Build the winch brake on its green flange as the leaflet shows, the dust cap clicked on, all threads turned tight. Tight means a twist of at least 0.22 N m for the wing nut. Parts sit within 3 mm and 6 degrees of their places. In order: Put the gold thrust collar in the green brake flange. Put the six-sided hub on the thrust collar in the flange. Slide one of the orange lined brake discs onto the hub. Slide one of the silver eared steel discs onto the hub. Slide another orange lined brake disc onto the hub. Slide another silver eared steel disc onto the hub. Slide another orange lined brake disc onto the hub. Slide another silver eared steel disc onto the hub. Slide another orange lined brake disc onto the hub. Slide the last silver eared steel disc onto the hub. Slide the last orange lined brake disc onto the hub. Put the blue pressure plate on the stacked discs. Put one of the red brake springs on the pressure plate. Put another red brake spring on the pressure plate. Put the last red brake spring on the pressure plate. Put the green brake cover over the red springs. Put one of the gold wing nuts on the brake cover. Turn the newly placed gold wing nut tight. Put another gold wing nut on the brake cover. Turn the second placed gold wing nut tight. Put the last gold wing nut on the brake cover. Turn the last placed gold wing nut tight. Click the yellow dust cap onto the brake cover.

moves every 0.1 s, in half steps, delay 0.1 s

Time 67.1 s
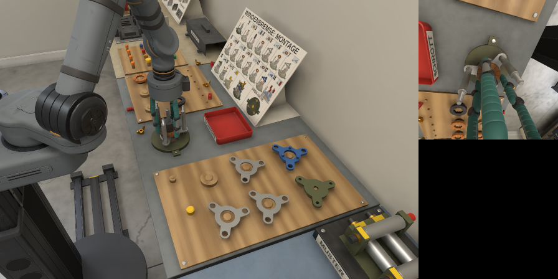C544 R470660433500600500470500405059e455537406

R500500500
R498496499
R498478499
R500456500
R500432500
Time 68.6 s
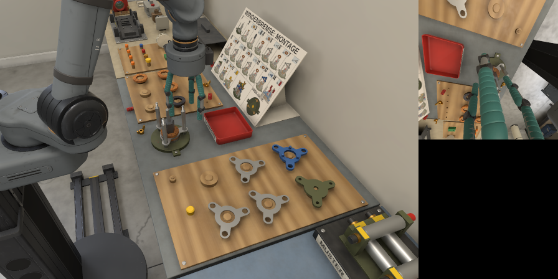C544 R489634421499600500481500402080e454527387

R587534447499488497500
R585538447499486497500
R585540449501486498500
R583542448501486498500
R580542449499488497500
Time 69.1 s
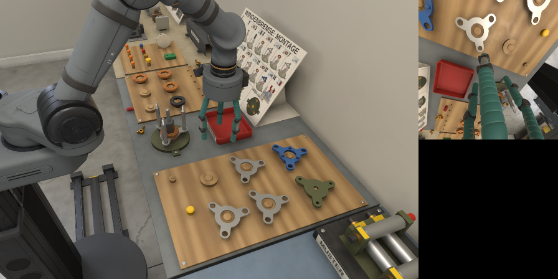C544 R512644407499600500494500400080e470535384

R572542457499488497500
R559538466501490498500
R541530477501492496500
R525522487
R510512495499498497500
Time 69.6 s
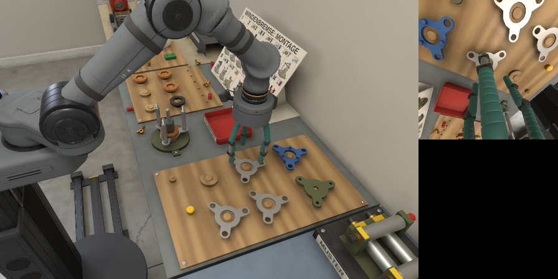C544 R529654396499600501504501400080e484546381

hold
hold
hold
R500516500
R501532498
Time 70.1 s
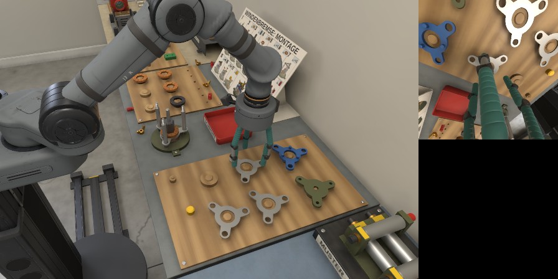C544 R531656395500600500505500400080e485547381

R503540499500502500500
R501538498e508526496
R500528500e505520497
R500516500
hold
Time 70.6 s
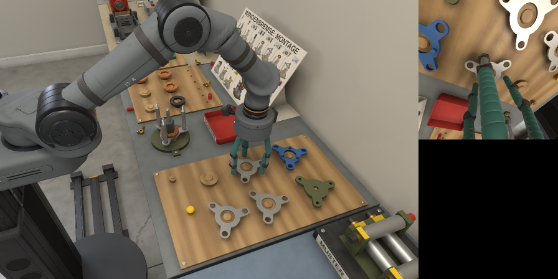C544 R531665395500600500504500400080e488553381

R500502500
hold
R501500498500500500474
hold
hold
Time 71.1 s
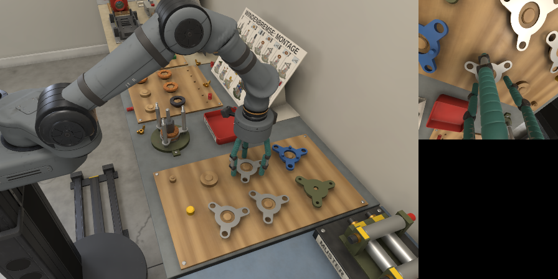C544 R531666395500600500504500400079e488553381

hold
hold
hold
hold
hold
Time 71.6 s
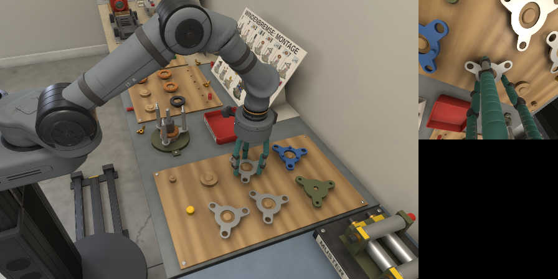C544 R531666395500600500504500400064e488553381

hold
hold
R500482500
R497464503
R482454511
R462450522
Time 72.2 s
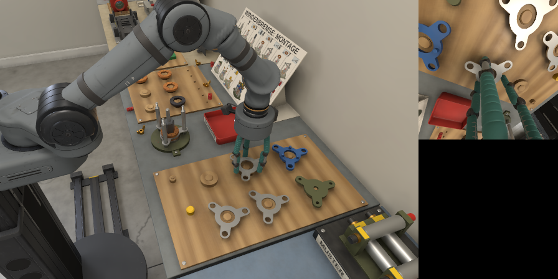C544 R531662395500600500504500400063e487551381

R446448533500500500500
R435446541
R430448543
R428448545
R427452547
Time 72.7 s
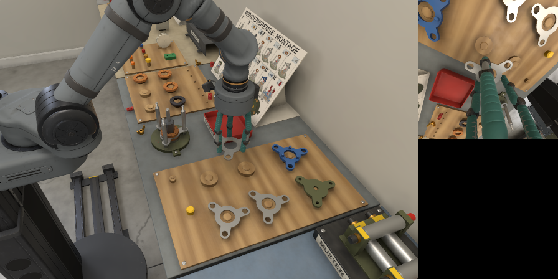C544 R516648404501600500504500400063e473538383

R427454547
R425456546
R425458548
R425462548
R424466550
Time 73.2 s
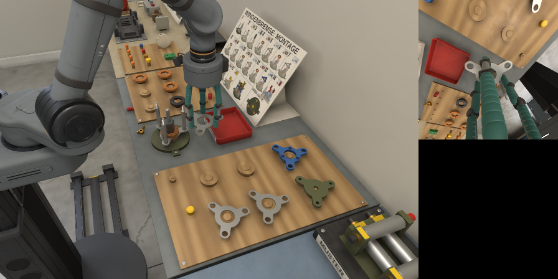C544 R497636416501600500504500400063e458528386

R421472551
R421480551
R428498545
R440516538
R463528524
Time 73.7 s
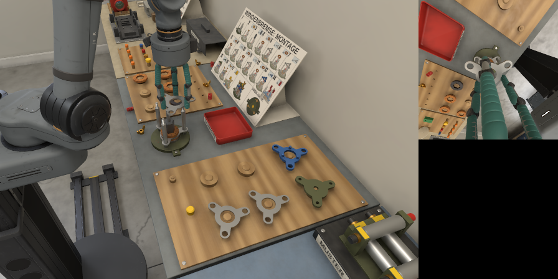C544 R476630429501600500504500400063e447524388

R482532511
R495526503
R500516500
hold
hold
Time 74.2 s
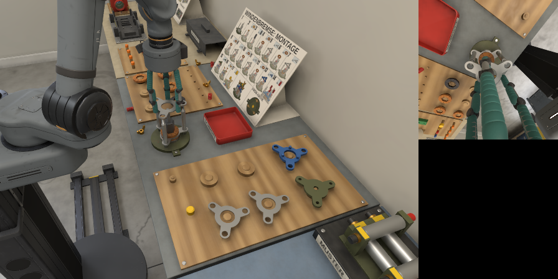C544 R470637433500600500504500400063e447525393

hold
R501500498
R501504498
R500506500
R500508500
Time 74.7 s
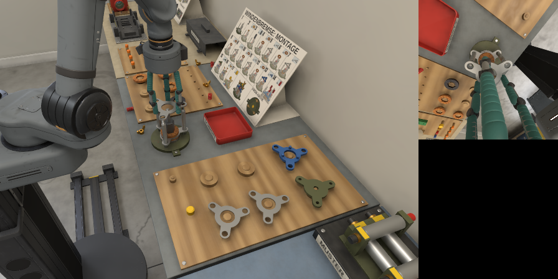C544 R470637433500600501504501400063e448525393

R500510500
R500510500e503510503
R500510500
R500508500
R500508500
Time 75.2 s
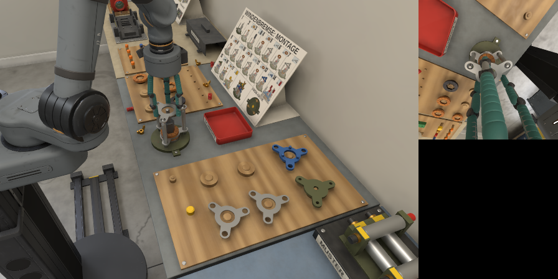C544 R470640433500600500504500400063e448527394

R500510500
R500510500
R500508500
R500508500
R500510500
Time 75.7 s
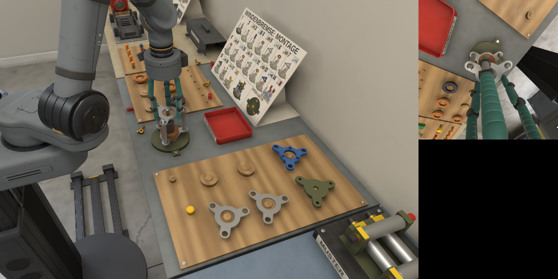C544 R471643433500600501504501400063e449528396

R500508500
hold
hold
hold
R500514500
R500530500
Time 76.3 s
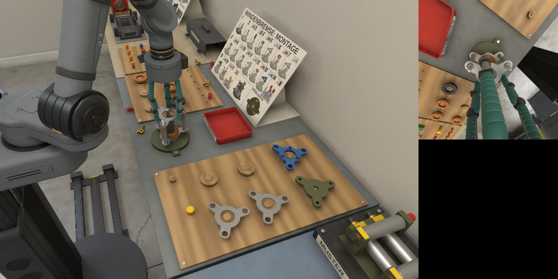C544 R471644433500600501504501400063e450528396

R500546500
R500552500
R500550500
R500540500
R500526500
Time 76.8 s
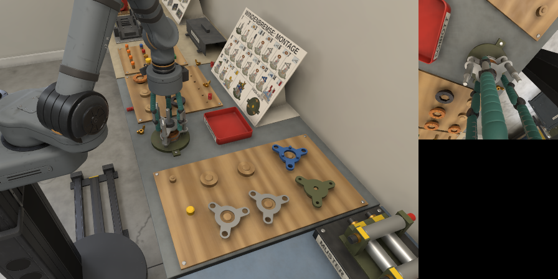C544 R471656433500600500504500400063e453534403

R500516500500500500510
hold
R500500500
hold
R499496497
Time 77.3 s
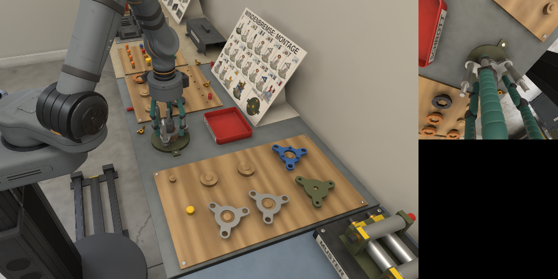C544 R471660433500600500504500400073e455536406

R500478500
R500456500
R500432500
R498418499
R500414500
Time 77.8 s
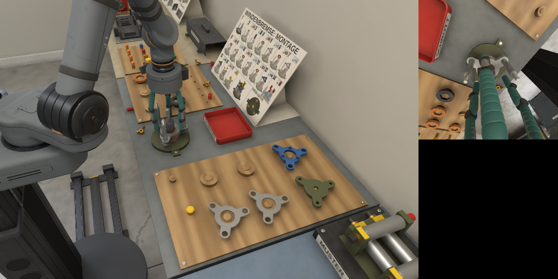C544 R471651433500600501504501400073e452531400

R501418504498500499503
R499436531
R496458560
R494484586
R493506603
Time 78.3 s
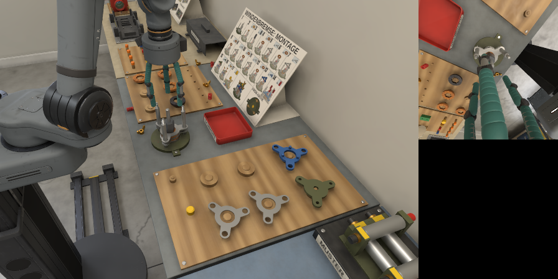C544 R470632439501600500504500400076e447525395

R492520606
R492526606
R493530605e509542585
R493534603
R493536603503502499500
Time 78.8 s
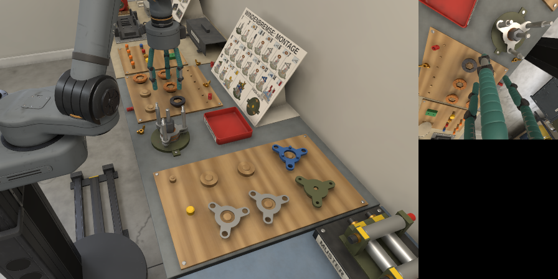C544 R468637467500600499504499400076e450533419

R493538603
R494542601
R495544599
R494542586
R497538572
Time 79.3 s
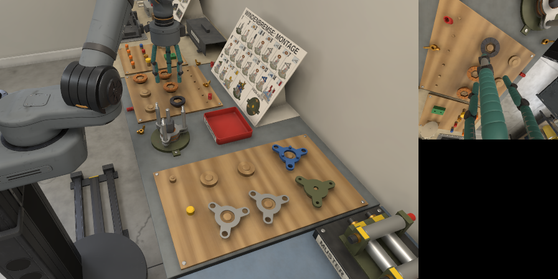C544 R466647493500600499503499400076e451547444

R497530549
R499522529
R502512513
hold
hold
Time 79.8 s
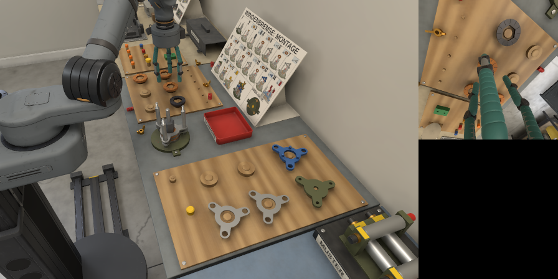C544 R465655505500600499503499400076e451555454

hold
R500516500
R500534500
R501544498500502500500
R501540498
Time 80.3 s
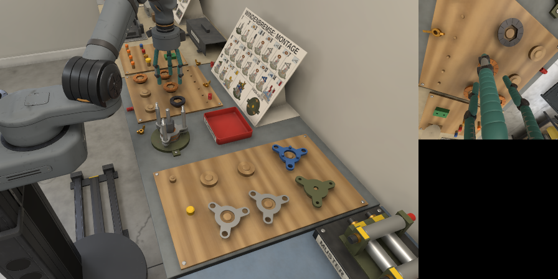C544 R465658505500600500503500400076e451557455

R501528498
R500516500
hold
R500502500
hold
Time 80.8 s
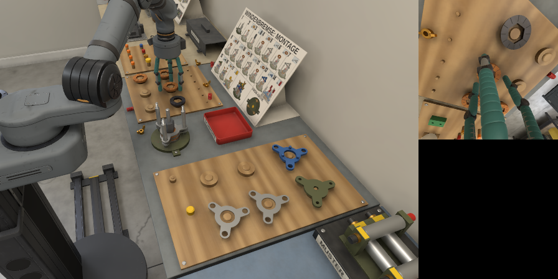C544 R465665505501600500502500400077e451561456

R500500500499500502474
hold
hold
R500500500
hold
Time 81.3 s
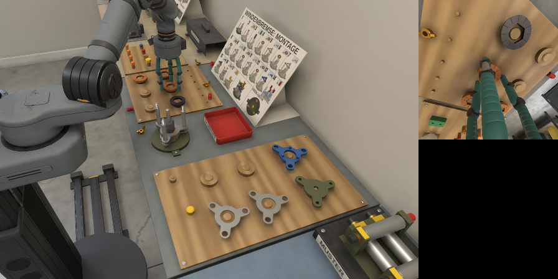C544 R465665505500600500502500400059e452561456

hold
hold
hold
R500500500500500500490
hold
hold
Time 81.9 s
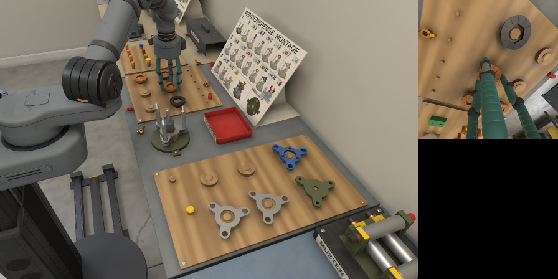C544 R465665505500600500502500400058e452561456

hold
hold
R500482500
R501464496
R502448480
R502442459500500500500
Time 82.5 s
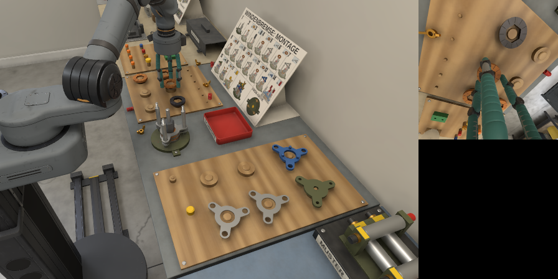C544 R466660504500600500502500400058e451558455

R503438436
R504438418
R505440409
R506444406497498501500
R507448404
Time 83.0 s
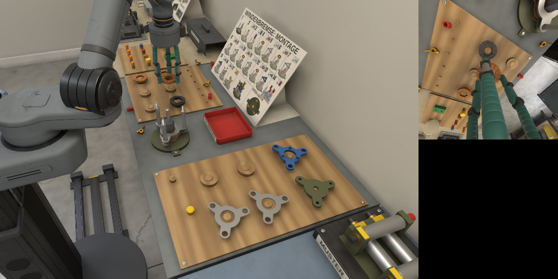C544 R467644485501600501502501400058e451543437

R505452401
R506456399
R506460399497498501500
R507466397
R507472397
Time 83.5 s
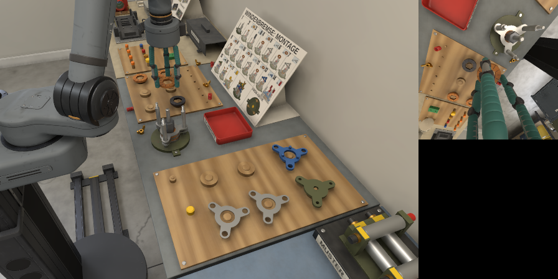C544 R469631459501600501504501400058e449529412

R508486394
R507502397
R505524424
R503544455e505508485
R501554482498498499500e512518510
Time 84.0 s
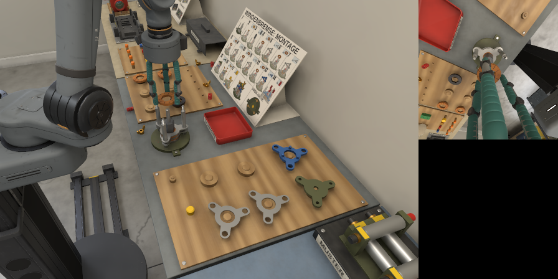C544 R470632434500600501504501400058e446524392

R501554496e513520519
R500552500e514518523
R500550500
R500536500
R499520502
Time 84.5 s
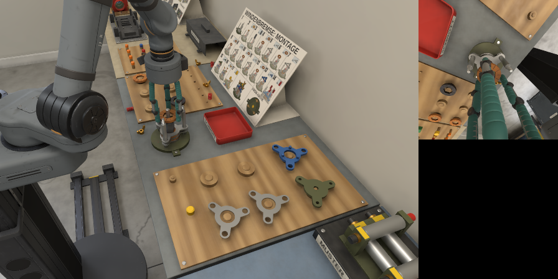C544 R471647433500600500505500400058e450529397

R498508499
hold
hold
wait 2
R500502500
R500506500
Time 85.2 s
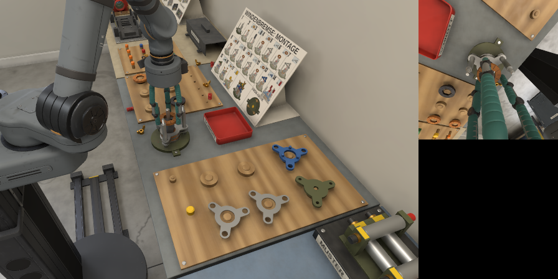C544 R470648433500600500505500400058e450530398

R500508500
R500508500
R500508500
R500508500
R500506500
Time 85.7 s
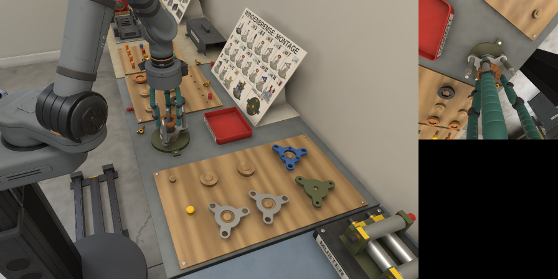C544 R470651433500600500505500400058e451531400

hold
hold
hold
R500510500
R500522500
R500528500
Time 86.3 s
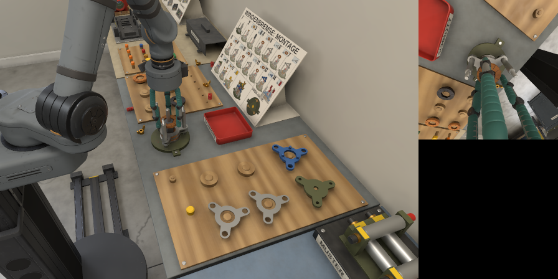C544 R470652433500600500505500400058e452532401

R500528500
R500520500
R500512500500500500511
R500506500
hold
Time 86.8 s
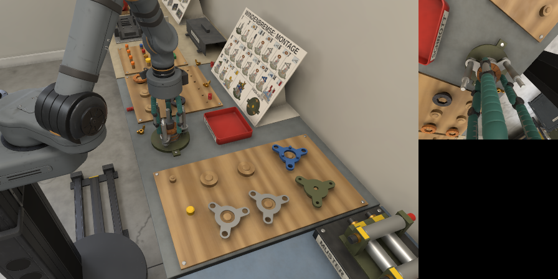C544 R470658433500600500505500400058e454535404

hold
R500496500
R500478500
R500458500
R500438500
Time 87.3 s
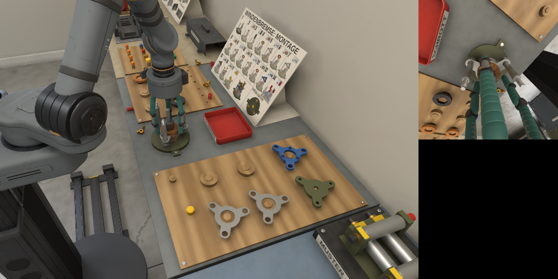C544 R470656433500600500505500400069e453534403

R500426500
R499420502
R501426496499500502511
R515444473
R529464448
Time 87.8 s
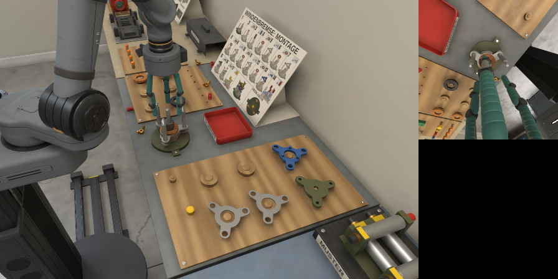C544 R471637433500600501505501400069e447526393

R539486426
R545500414
R549510410
R546514412
R545518414498502499500
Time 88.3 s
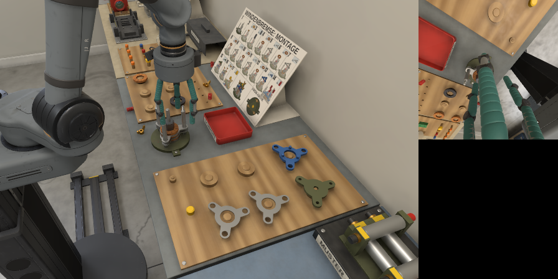C544 R481633413500600501505501400080e448524380

R547520414
R547522414
R547524414
R545526415
R545528415
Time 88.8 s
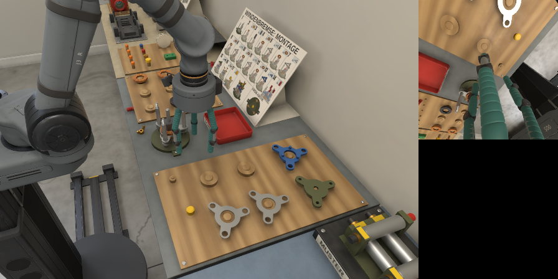C544 R494639390499600500504500400080e454526370

R547530416
R547532416e534530458
R544534417
R542536419
R539536428
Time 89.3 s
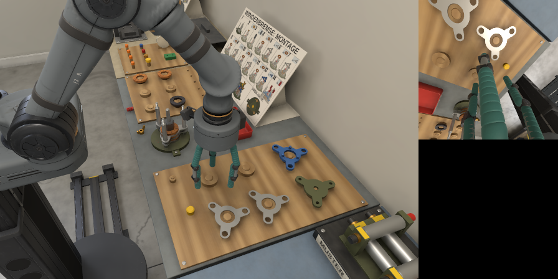C544 R506648367499600500504500400080e464533360

R535532442
R525524460
R514516475
R505508489501502498500
hold
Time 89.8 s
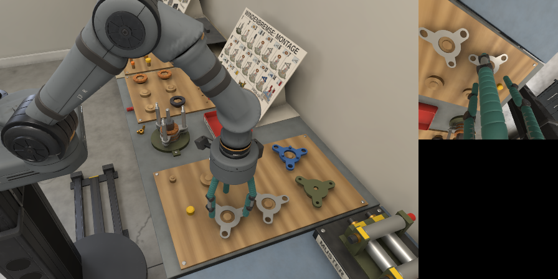C544 R514655352499600500504500400080e472540353

hold
R500500500
R500502500
R500516500
R500532500
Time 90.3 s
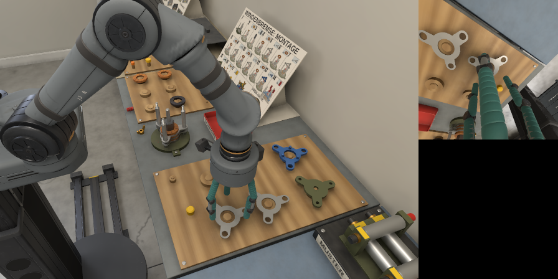C544 R514656352500600500503500400080e472540352

R498540499498500499500
R498538499
R498528499
R500516500
R500508500
